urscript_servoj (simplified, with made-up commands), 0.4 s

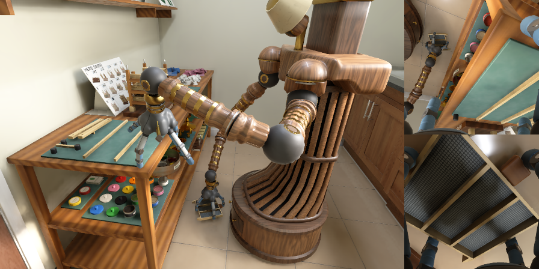R joints 44 40 -132 71 39 -48 -34, 430 -148 45, 0 0 -100, -20 98 0, 191, tips 0 -105 180, 101 0 179, 0 105 179, -102 0 179. L joints 66 90 -71 96 103 -99 -91, 673 405 862, 5 -25 -97, 56 81 -18, 180, tips 0 100 179, 146 0 157, 0 -99 179, -146 0 158. Torso joints 9. Base. Camera 536 1191 1302, -3 -90 -44, -100 3 0
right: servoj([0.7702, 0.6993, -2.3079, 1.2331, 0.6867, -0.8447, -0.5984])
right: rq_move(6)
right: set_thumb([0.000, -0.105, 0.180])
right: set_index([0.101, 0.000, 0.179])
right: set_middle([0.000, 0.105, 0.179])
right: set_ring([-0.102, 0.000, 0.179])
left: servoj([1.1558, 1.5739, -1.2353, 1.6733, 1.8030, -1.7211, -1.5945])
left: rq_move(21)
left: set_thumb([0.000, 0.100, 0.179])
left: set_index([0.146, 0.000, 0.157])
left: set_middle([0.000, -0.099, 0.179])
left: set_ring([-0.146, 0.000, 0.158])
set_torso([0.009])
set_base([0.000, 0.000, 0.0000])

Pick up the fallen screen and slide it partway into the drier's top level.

right: servoj([0.8626, 0.6719, -2.2848, 1.2959, 0.6318, -0.9207, -0.4048])
right: rq_move(26)
right: set_thumb([0.000, -0.095, 0.182])
right: set_index([0.085, 0.000, 0.182])
right: set_middle([0.000, 0.089, 0.183])
right: set_ring([-0.087, 0.000, 0.183])
left: rq_move(20)
left: set_middle([0.000, -0.100, 0.179])
